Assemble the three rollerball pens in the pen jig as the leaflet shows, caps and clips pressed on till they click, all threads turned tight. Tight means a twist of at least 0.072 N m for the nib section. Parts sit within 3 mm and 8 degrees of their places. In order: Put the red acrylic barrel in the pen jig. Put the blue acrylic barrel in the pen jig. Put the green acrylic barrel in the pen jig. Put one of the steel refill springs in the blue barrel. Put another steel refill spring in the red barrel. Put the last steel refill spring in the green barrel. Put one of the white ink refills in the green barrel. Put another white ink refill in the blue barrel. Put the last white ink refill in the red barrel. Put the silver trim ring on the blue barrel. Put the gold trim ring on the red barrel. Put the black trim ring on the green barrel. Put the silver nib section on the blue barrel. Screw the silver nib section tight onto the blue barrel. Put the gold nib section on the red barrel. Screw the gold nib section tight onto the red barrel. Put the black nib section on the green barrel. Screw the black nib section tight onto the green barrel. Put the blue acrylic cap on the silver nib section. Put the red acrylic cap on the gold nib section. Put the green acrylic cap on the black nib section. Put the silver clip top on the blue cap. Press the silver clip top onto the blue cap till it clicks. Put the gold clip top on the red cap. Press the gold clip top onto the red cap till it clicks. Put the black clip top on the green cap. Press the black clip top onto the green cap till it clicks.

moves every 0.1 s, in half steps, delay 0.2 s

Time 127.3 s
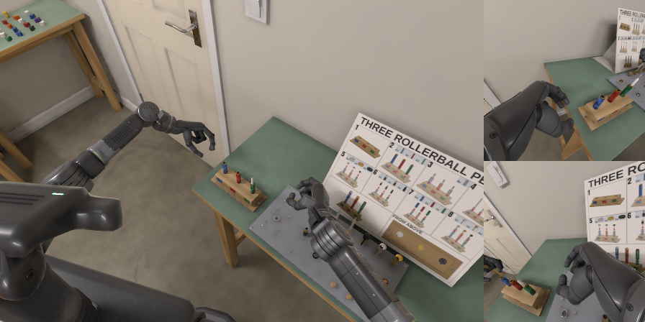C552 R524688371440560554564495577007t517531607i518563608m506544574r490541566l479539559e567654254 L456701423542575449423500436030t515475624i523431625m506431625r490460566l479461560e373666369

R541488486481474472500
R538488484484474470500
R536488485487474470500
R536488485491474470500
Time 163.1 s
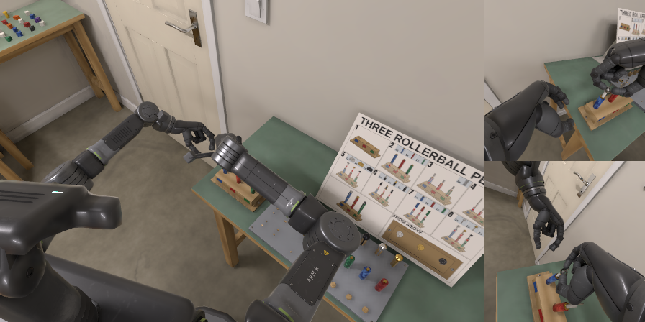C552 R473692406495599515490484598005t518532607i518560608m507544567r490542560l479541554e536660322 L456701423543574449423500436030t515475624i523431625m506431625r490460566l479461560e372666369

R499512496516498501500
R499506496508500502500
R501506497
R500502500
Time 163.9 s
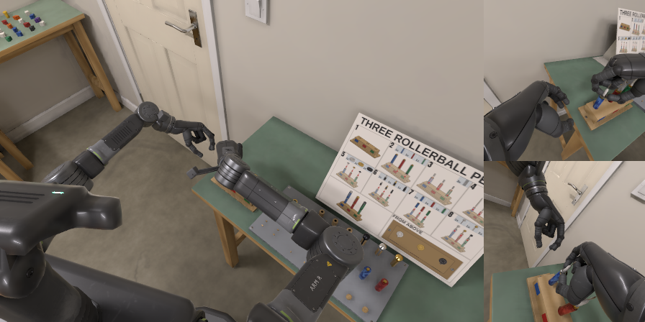C552 R473697406493596527490472596005t518532607i518560608m507544567r490542560l479541554e538667317 L456701423543575449423500436030t515475624i523431625m506431625r490460566l479461560e372666369

R499500503466500497500e479460536
R501500502461500496500
R500500500463500496500
R501502497474500498500t499503498i501496499
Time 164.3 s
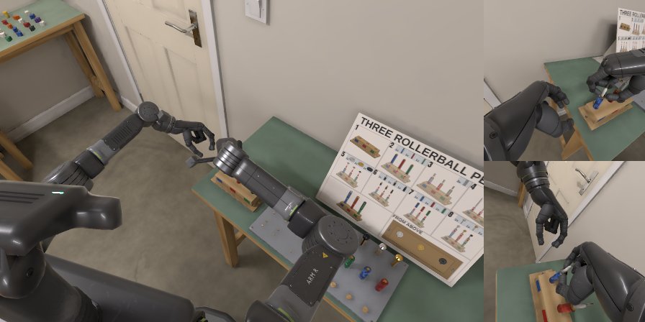C552 R473697406495599510490489599005t518532607i518559608m507544567r490542560l479541554e535663321 L456701423543575449423500436030t515475624i523431625m506431625r490460566l479461560e372666369

R499502496487500499500t499502498i501497499
hold
R501498497m500500501
Rt500501499
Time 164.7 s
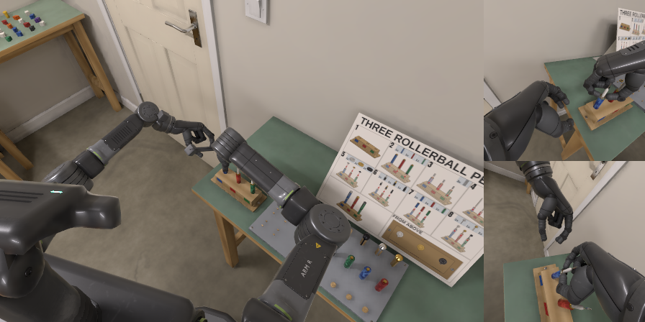C552 R473698406496600495490505599004t518532606i518560609m507544567r490542560l479541554e531658326 L456701423543574449423500436030t515475624i523431625m506431625r490460566l479461560e372666369

hold
hold
R501498497500502500500i500498499
R501498497500506500500t499500500i500500501
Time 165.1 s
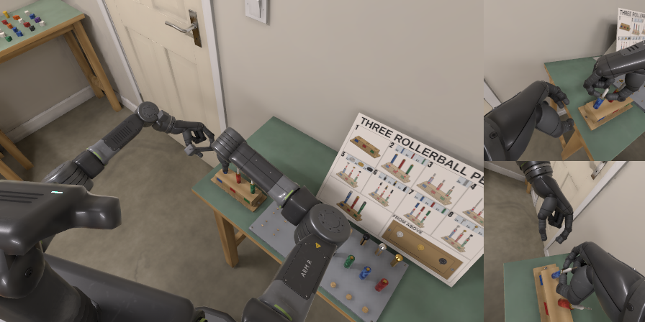C552 R473698406497600495490505599004t518532606i519560609m507544568r490542560l479541554e531658326 L456701423543574449423500436030t515475624i523431625m506431625r490460566l479461560e372666369

R501498497500508500500t500499500i500501500
R501496497500506500500t500498500i500502500
R501482497500504500500t500497501i500503499
R501462497t500495501i499506500m500500501r500500501l500500501
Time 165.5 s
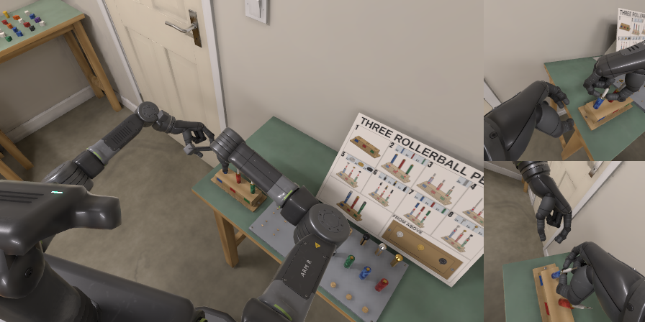C552 R473698406496600495494505600005t517532606i519560609m507544568r490542560l479541554e531658327 L456701423543575449423500436030t515475624i523431625m506431625r490460566l479461560e372666369

R499442498t500495500i499507500m500500503r500500502l500499502
R502432496i499505499m500500505l500498503
R519426489502508499500r500500502l501498503
R543432478502516499500m500500503r500500502
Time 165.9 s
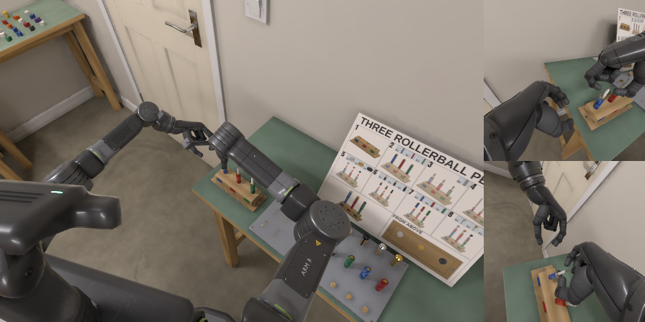C552 R473691406496600495495505600014t517526607i518567609m507544570r490542561l478540556e531656327 L456701423543574449423500436030t515475624i523431625m506431625r490460566l479461560e372666369

R573458462502522499500r500500502l501500502e552480469
R596490449502524499500r500500502e569494448
R611510443501526497500
R611514443501526497500r500499501
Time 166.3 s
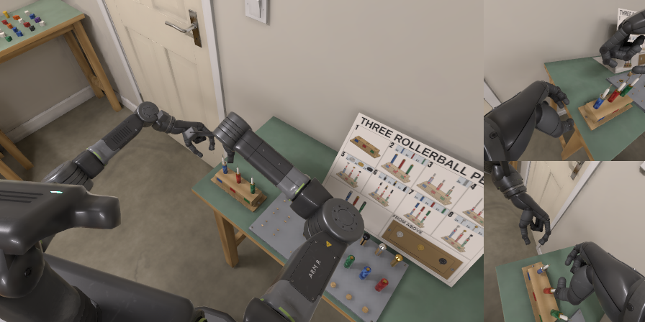C552 R482680401497600496505504600015t517525606i517568607m507544574r490542564l479538559e536651326 L456701423543574449423500436030t515475624i523431625m506431625r490460566l479461560e372666369

R611514443501524497500r500499501l500500501
R610516441502524499500
R610518441502524499500r500499501
R605520445501526497500e548498418
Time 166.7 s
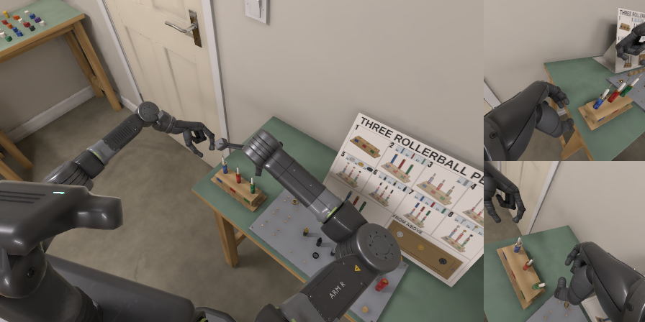C552 R504683391498600498522502598015t517525606i517568607m507544574r490541565l479539560e550652312 L456701423543575449423500436030t515475624i523431625m506431625r490460566l479461560e372666369

R591538452501524497500e536500429
R570558461501524497500
R543578475501520497500
R521584488501516497500
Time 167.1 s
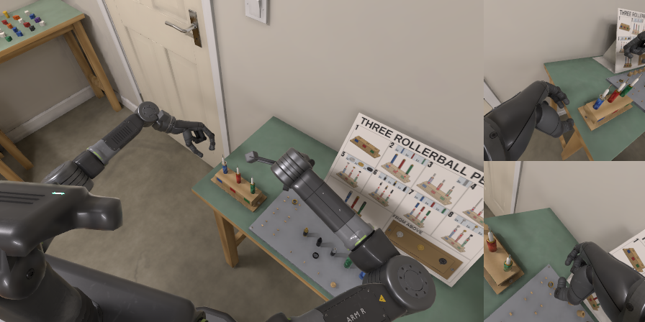C552 R523689381498600500538501593015t517525606i517568607m507544574r490540566l479539560e560653296 L456701423543575449423500436030t515475624i523431625m506431625r490460566l479461560e372666369

R507584495501512497500
R499572498502508499500
R499552498
R499534498
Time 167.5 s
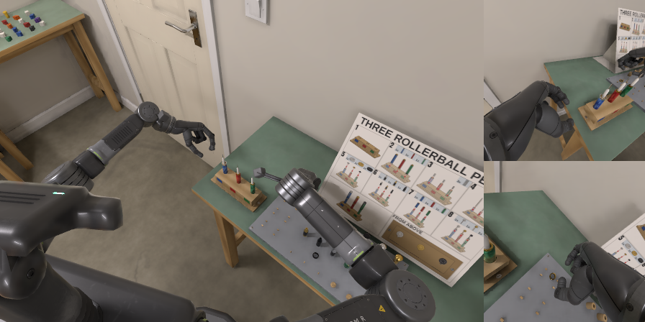C552 R528705379500600500547500588015t517525606i517568607m507544574r490540566l479539560e560659290 L456701423542575449423500436030t515475624i523431625m506431625r490460566l479461560e372666369

R499518498
hold
hold
hold
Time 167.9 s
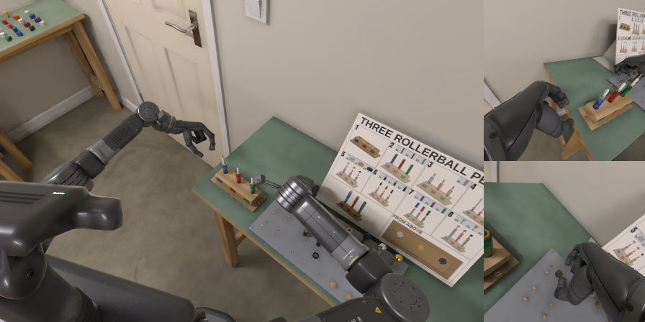C552 R528712379500600500548500588015t517525606i517568607m507544574r490540566l479539560e559662289 L456701423542575449423500436030t515475624i523431625m506431625r490460566l479461560e372666369

hold
hold
hold
R496496498
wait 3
R497506499499502498500
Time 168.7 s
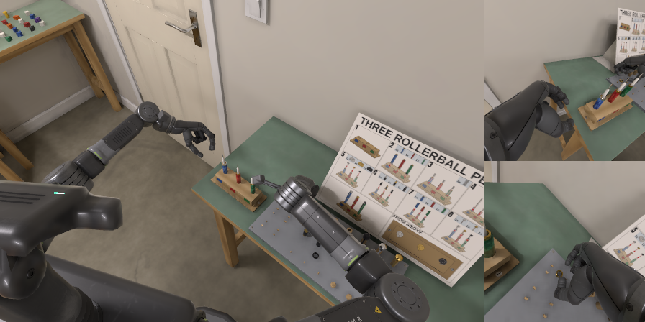C552 R527712379500600500548500588015t517525606i517568607m507544574r490540566l479539560e559662290 L456701423542575449423500436030t515475624i523431625m506431625r490460566l479461560e372666369

R497514499
R497520499
R502516499
R499512498
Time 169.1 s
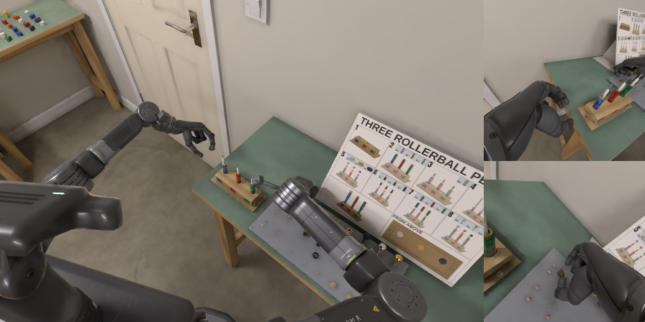C552 R527714379500600500549500587015t517525606i517568607m507544574r490540566l479539560e559663290 L456701423543575449423500436030t515475624i523431625m506431625r490460566l479461560e372666369

R499508498
R499504498e499496503
hold
R499498498
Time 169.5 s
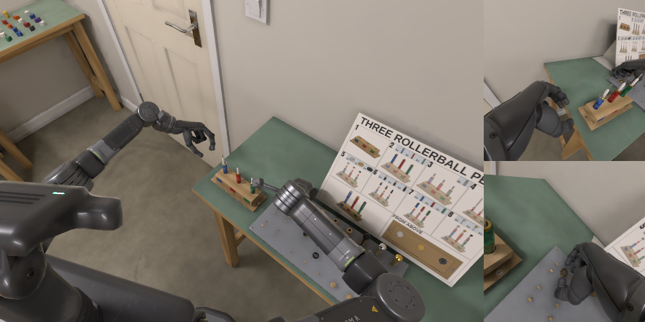C552 R527716379500600500549500587015t517525606i517568607m507544574r490540566l479539560e558664290 L456701423542575449423500436030t515475624i523431625m506431625r490460566l479461560e372666369

hold
R499498498
Rt500505500i500495501
hold
hold
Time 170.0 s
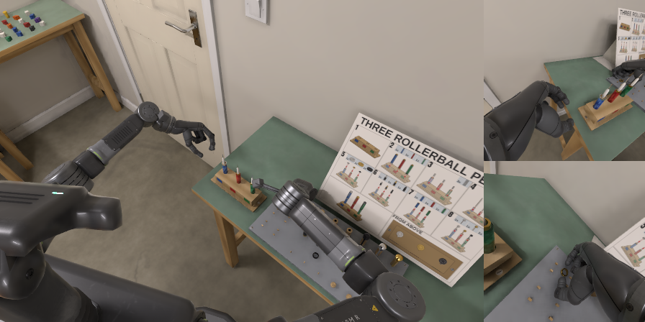C552 R527717379500600500549500587015t517526606i517568607m507544574r490540566l479539560e558664290 L456701423543575449423500436030t515475624i523431625m506431625r490460566l479461560e373666369

Rt500502500i501495500
Ri501495500
Rt500502500i501495500
Rt500503500i500495500
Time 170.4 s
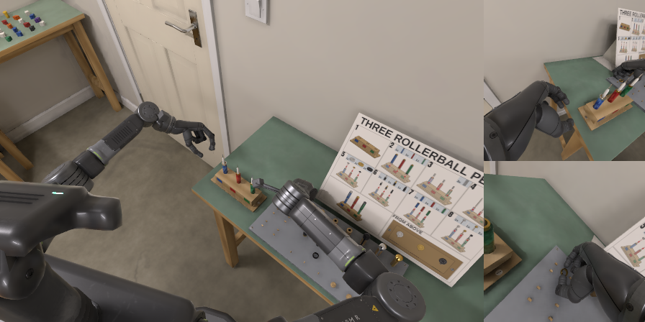C552 R527717379500600500549500587007t517531607i518562608m507544574r490540566l479539560e558664290 L456701423543575449423500436030t515475624i523431625m506431625r490460566l479461560e373666369

Rt500500499i500499499
Rt500502498i500497498m500500499r500500498l500501498
Rm500500497r500500497l501500497
Rt501504498i501496498l501500497
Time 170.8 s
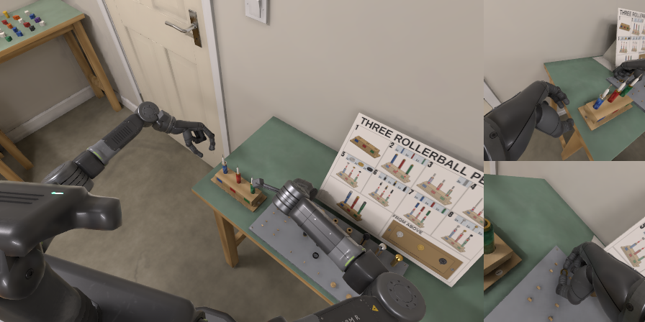C552 R527717379500600500549500587005t517531607i518559608m507544574r490540566l479539560e558663290 L456701423543575449423500436030t515475624i523431625m506431625r490460566l479461560e373666369

Rt500504498i501495498m500500497r500500497l501500497
Rm500500497r500500497
Rm500500497l501500497
R499494498m500500497r500500497l500500498
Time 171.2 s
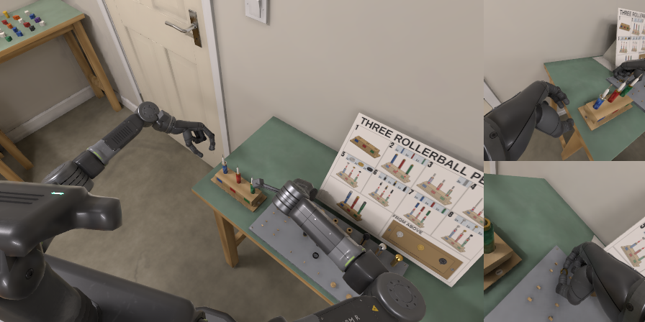C552 R527717379500600500549500587004t518532606i518560608m507544570r490540562l479539556e558664290 L456701423543575449423500436030t515475624i523431625m506431625r490460566l479461560e373666369

R499486498
R499478498i501494497m500500497r500501497l500501498
R499474498
R497470499500498500500m500500497l500501498
